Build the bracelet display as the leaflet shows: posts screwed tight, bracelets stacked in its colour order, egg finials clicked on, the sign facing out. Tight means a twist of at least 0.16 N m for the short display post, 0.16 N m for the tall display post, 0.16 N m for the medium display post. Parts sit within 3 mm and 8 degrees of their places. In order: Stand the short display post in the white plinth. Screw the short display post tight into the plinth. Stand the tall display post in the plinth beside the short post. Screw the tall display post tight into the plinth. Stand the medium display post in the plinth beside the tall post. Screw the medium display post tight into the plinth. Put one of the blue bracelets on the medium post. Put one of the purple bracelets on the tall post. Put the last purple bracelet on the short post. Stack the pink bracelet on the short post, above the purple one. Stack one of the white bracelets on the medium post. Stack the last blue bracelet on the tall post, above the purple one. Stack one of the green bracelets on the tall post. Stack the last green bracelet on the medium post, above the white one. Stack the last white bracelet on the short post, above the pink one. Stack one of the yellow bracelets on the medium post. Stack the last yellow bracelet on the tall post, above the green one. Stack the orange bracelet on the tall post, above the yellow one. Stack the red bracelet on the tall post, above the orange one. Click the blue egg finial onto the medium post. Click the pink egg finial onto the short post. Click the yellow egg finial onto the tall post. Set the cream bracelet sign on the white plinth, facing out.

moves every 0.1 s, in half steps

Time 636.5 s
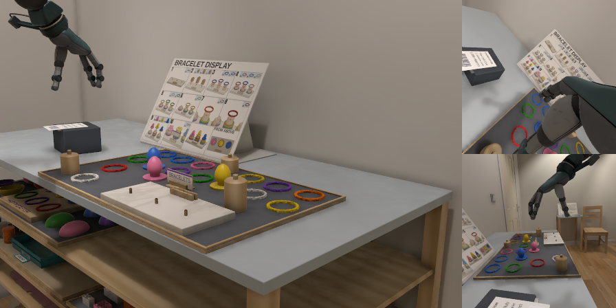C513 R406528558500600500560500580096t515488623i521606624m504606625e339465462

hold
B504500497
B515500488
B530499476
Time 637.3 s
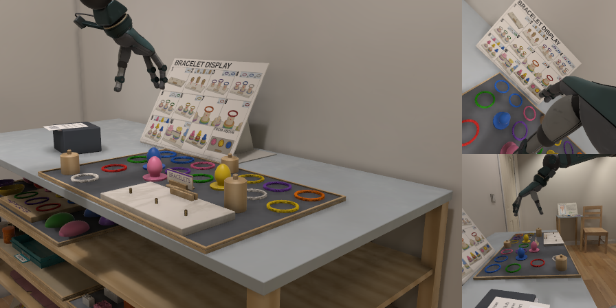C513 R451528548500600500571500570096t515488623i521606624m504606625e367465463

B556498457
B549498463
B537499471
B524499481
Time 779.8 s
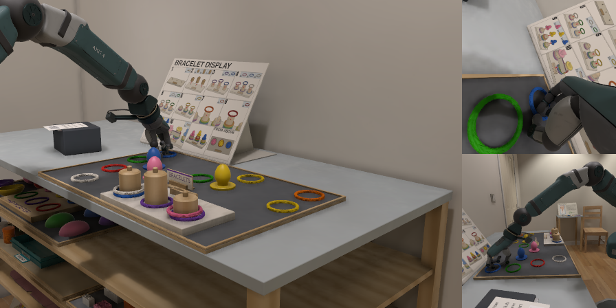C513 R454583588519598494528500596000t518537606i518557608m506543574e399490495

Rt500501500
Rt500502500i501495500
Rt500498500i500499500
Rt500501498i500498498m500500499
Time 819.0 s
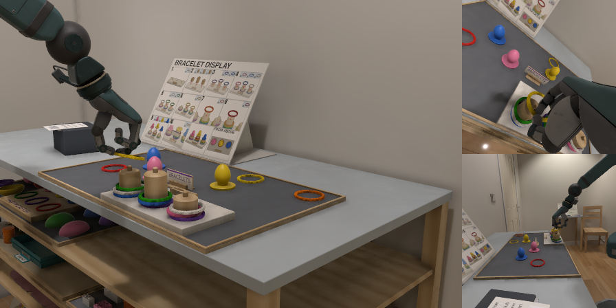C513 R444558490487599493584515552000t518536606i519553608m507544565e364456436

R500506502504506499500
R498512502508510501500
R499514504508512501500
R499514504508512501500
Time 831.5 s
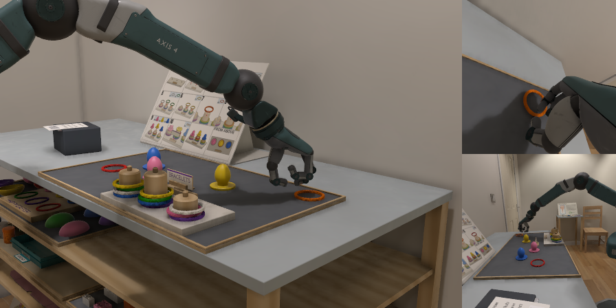C513 R533577497499600502595500530006t518532606i518562608m506543574e428489458

R530526509495492497500
R513514504
hold
R500500500500500500500
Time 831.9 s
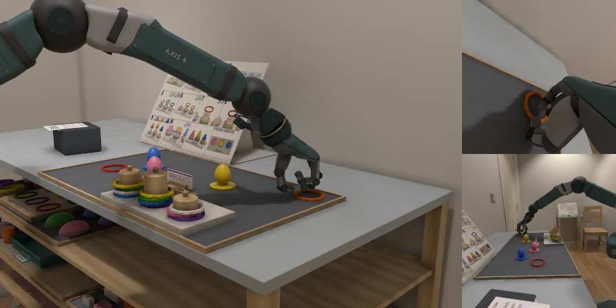C513 R535579498500600500595500532006t518532606i518562608m506543574e431494459

hold
hold
R500510498
R500518498
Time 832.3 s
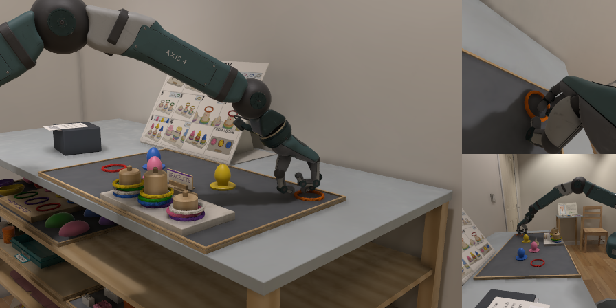C513 R535581498500600500595500532006t518532606i518562608m506543574e431495459

R500520498
R500516500
R500508500
hold
Rt500505500i501495500
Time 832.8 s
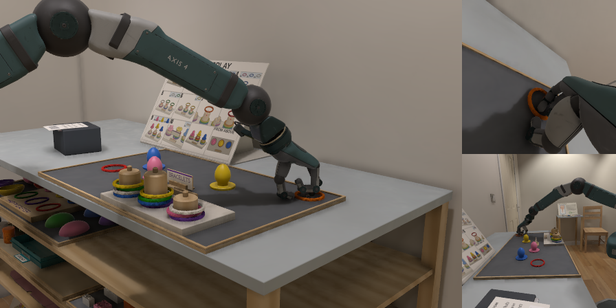C513 R535583498500600500595500532006t518532606i518562608m506543574e432496459

hold
hold
Ri500495500
Rt500501500i500495500
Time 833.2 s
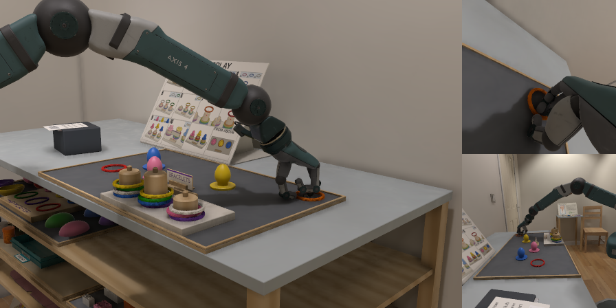C513 R535583498500600500595500532000t518537606i519557608m506543574e432496459

Rt500501500i500495500
Rt500498500i500499500
Rt500500498i500498498m500500499
Rt501502498i501497498m500500497
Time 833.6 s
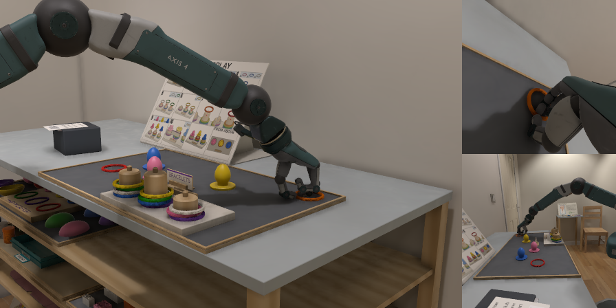C513 R535583498500600500595500532000t518536606i519555608m507543574e432496459

R498496500i501496498
R498486500t500503499m500500497
R500476500m500500497
R498472498m500500497
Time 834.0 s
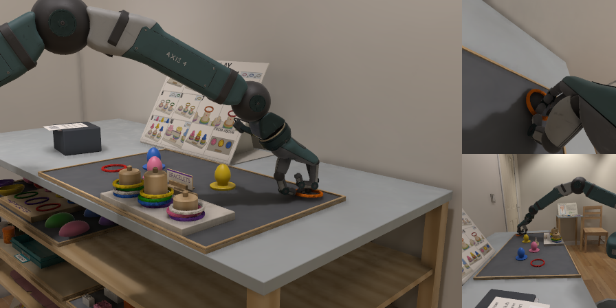C513 R535581498500600500595500532000t518537605i519554608m507543570e431495459

R487470494m500500497
R470468491m500500497
R449468486498500502500
R432466480499500504500m500501498
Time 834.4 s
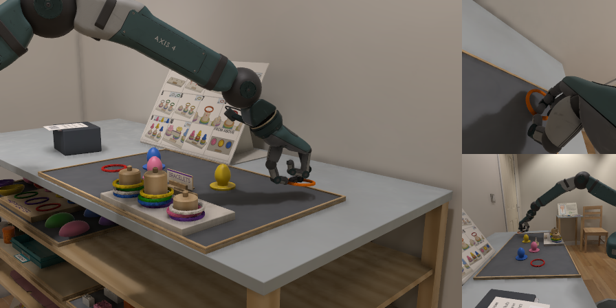C513 R529574496500600500595500532000t518537605i519554608m507543567e426487457

R419464476499500506500
R409462474497500507500
R405464473497498507500
R404464471497498507500
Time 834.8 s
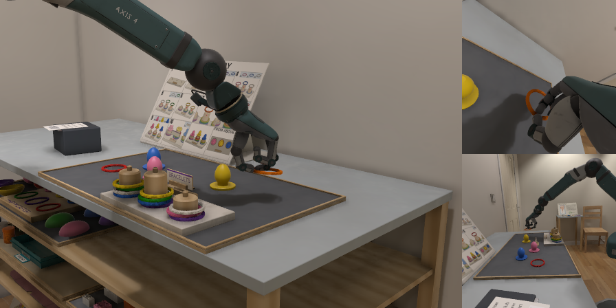C513 R510566490496600499595504532000t518537605i519554608m507544565e411473453

R402466471497500509500
R402468471497500509500
R402470471497498507500
R403472473497498507500
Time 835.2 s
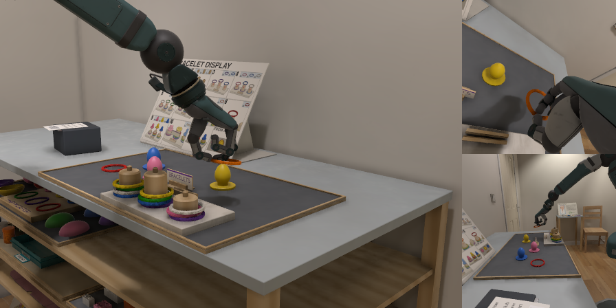C513 R489559484493600497594508533000t518537605i519554608m507544565e394462447

R401474473497500509500
R403476473497500509500
R409482474497498507500
R417488477497498507500
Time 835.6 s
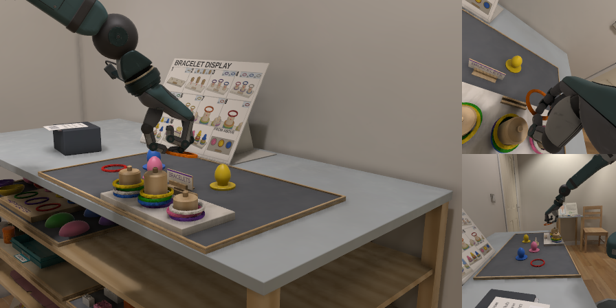C513 R468554478489599496593512534000t518537605i519554608m507544565e375457440

R439498483
R462506490499500504500
R481506495t500502500m500500499
Rt500501500i500498499m500500501
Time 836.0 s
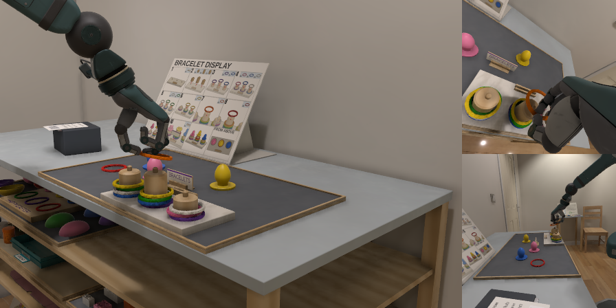C513 R459555475486599495593514534000t518537606i519554608m507544565e368456438

hold
Rm500500502
R500500500500500502500
R500504500501506506500
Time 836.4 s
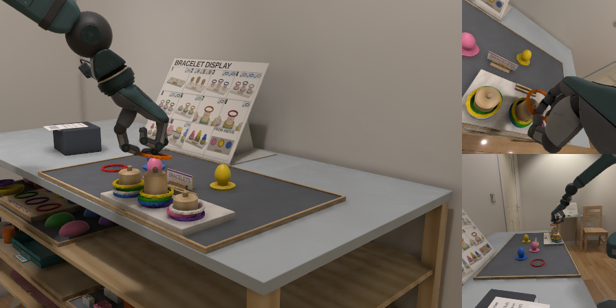C513 R458555475486599495593515534000t518537606i519554608m507544567e368456438

R502510502502512512500
R502514502502516514500
R500512500502514512500
R498514500501508506500
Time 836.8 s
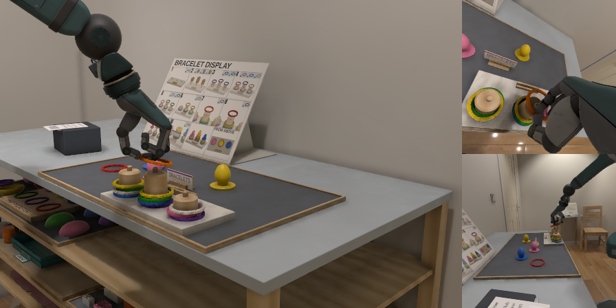C513 R458557475477597498594523525000t518537606i519554608m507544567e372456439

R500516500
R500514500
R500508500m500500501
R500504500t500501500i500499500
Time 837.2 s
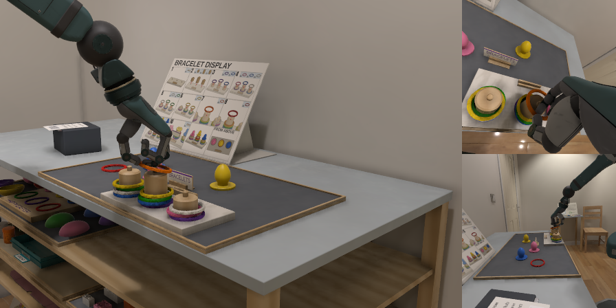C513 R458560475476597499594524524000t518537606i519554608m507544567e373456440

Rt500499500i500501500m500500499
Rt500496501i500503500m500500499
Rt500494501i499506500
Rt500497500i499507500m500500502
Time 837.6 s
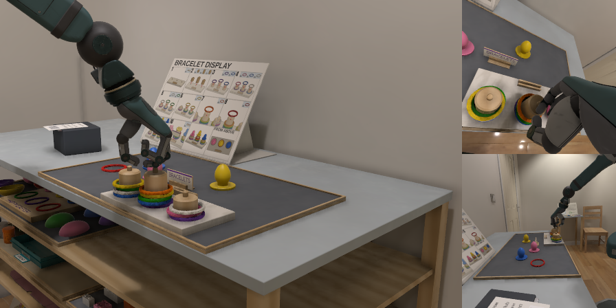C513 R458560475476597499594524524002t518533607i519557608m507544567e373457440

Ri499506500m500500503
Ri499504500m500500502
Rm500500503
Ri500499500m500499503
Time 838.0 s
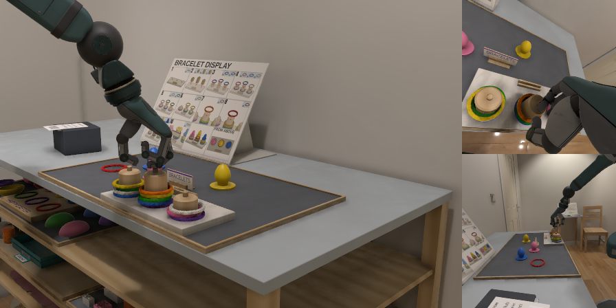C513 R458560475476597499594524524006t518533606i518563608m507544570e374457440

Ri500499500
hold
Rm500500501
R500498500m499500502
R500486500
R498476502
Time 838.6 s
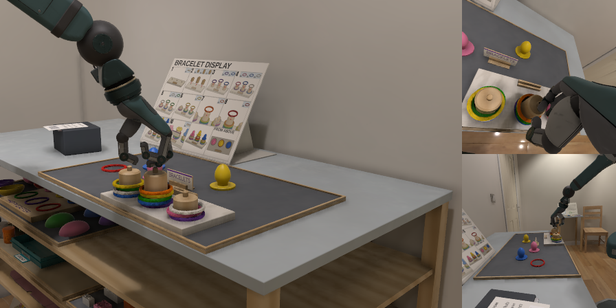C513 R458559475476597499594524524005t518532606i518562608m506543573e373456439

R489478522502494498500
R479490546501484496500
R467502570501476494500
R459512587501470494500m500501501
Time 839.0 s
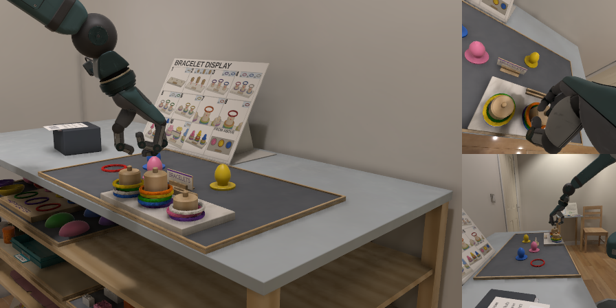C513 R454556484479598497592521534005t518532606i518562608m506543573e370456439

R457518596503468491500
R455522598503468491500
R453524601505468493500
R453524601505470493500
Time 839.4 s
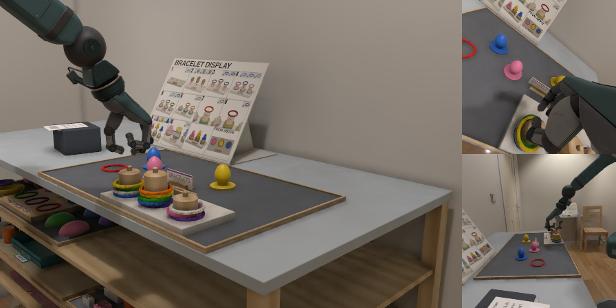C513 R446561503486599494582515555005t518532606i518562608m506544574e372457443

R453526599505470493500
R453526597507472493500
R453528597507472493500
R451530599507472493500
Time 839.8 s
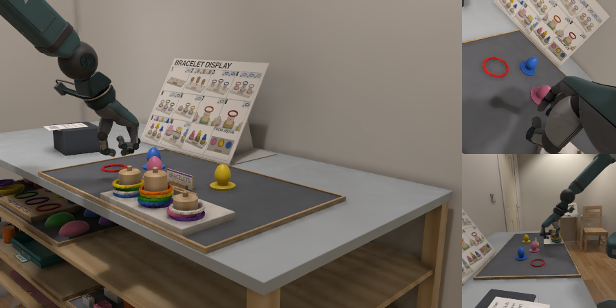C513 R437567523493600495569509572005t518532606i518562608m506544574e377458450

R453534597507474493500
R454536592507476493500
R457534586507480495500
R461534575505482495500
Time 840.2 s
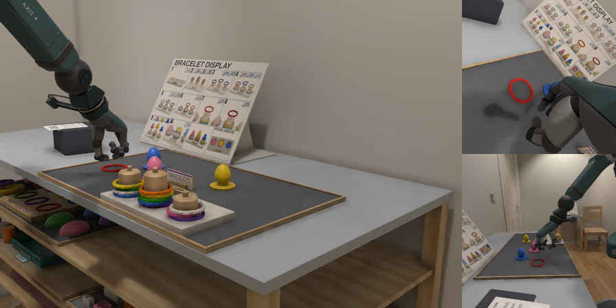C513 R428574542498600498555503583005t518532606i518562608m506544574e380462462

R472530553506488497500
R481526533504492497500
R489514518
hold
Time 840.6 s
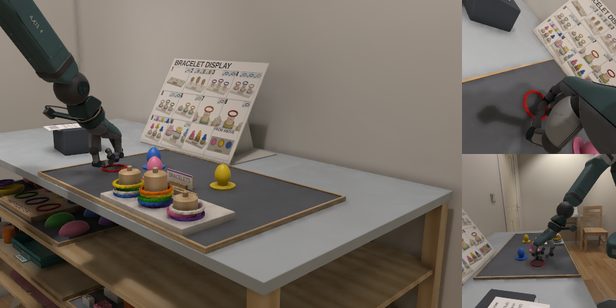C513 R424579550500600499549501587005t518532606i518562608m506544574e382465469

R498500500
hold
R500502500
R500510500
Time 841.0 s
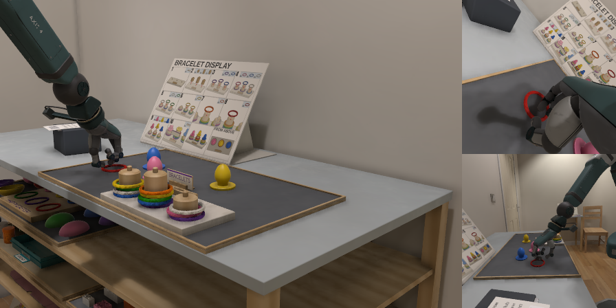C513 R424579550500600500549500587005t518532606i518562608m506544574e382465469

R498520500
R498520500
R500514500
R500508500
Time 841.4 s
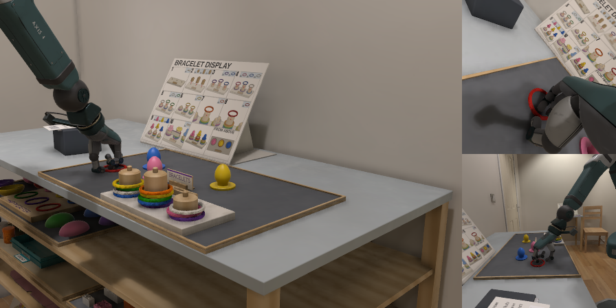C513 R424583550500600500549500587005t518532606i518562608m506544574e383466471

hold
hold
Rt500504500i500496500
hold
Rt500504500i501495500
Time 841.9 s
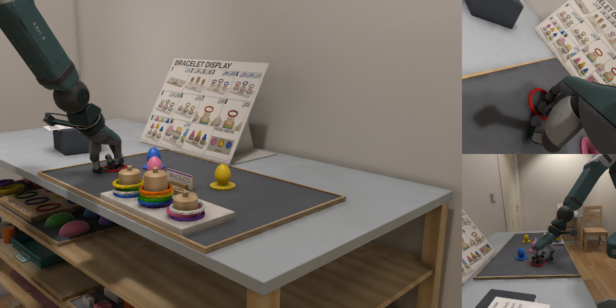C513 R424583551500600500549500587002t518535606i518560608m506544574e383466471

Ri501495500
hold
Rt500501500i500495500
Rt500496500i500495500
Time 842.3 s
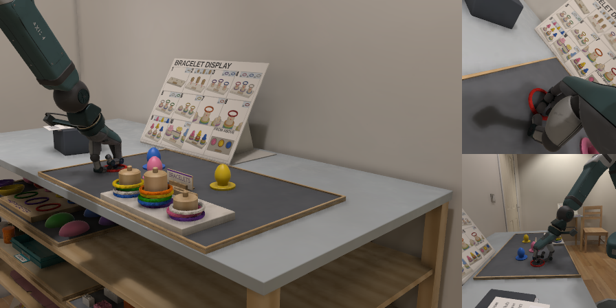C513 R424583551500600500549500587000t518537606i519556608m506544574e383466471

hold
Rt500500499i500499499
Rt500504498i500498498m500500497
hold
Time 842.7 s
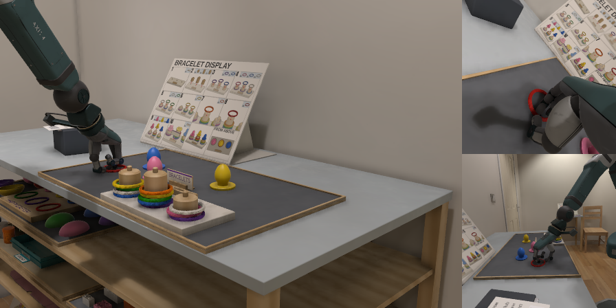C513 R424583551500600500549500587000t518536606i519554607m506544574e383466471

R500502498500500500500t500503499m500500497
R500500498m500500497
R500494498m500500497
R500486500m500500497
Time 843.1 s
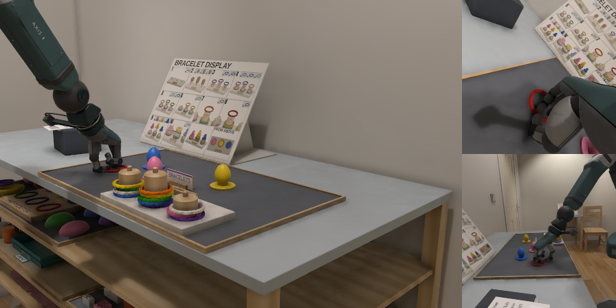C513 R424583550500600500549500587000t518537605i519555607m506544569e383466471

R500478500m500500497
R502472498i500497499m500500497
R506472487500502500500m500500497
R512472474498506500500t500502500
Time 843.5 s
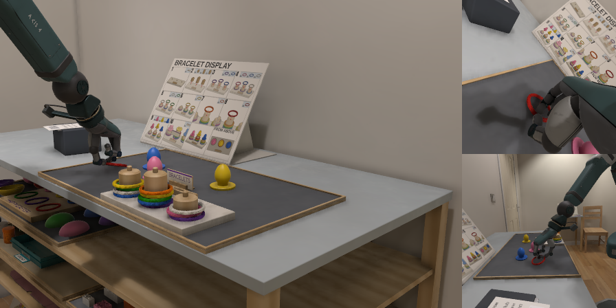C513 R424578549500600500550500587000t518537605i519554608m506544566e381464467

R519470456496510503500t500503500
R527468443496512503500i501497498
R533468428496516503500
R538466421496518503500i501496498
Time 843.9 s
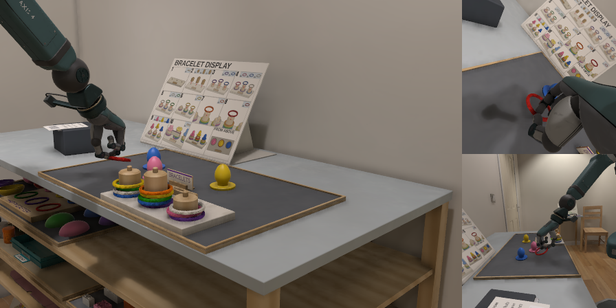C513 R429571538498600498558502582000t518538606i519554608m506544565e379460458

R541468414496520503500
R543470412494520503500
R543470412494520503500
R543472412494522503500
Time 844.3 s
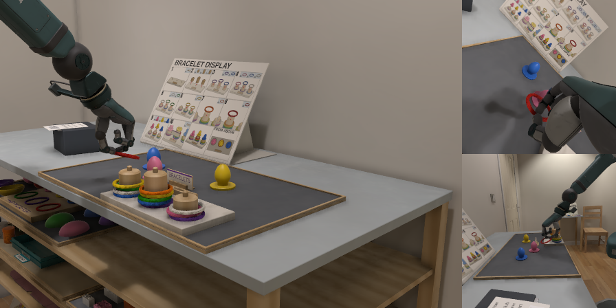C513 R437564520496600496569506572000t518537606i519554608m506544565e374457447

R545472412496524503500
R544474410496524503500
R544476408495524505500
R544476408495524505500
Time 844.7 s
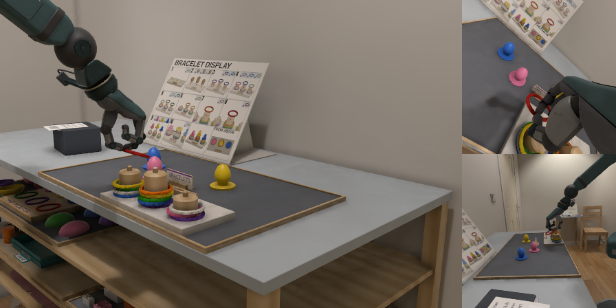C513 R446558502492600495581509558000t518537606i519554608m506544565e369456440

R546478408497526505500
R546480408497526505500
R543484412497524505500
R538490421496522503500
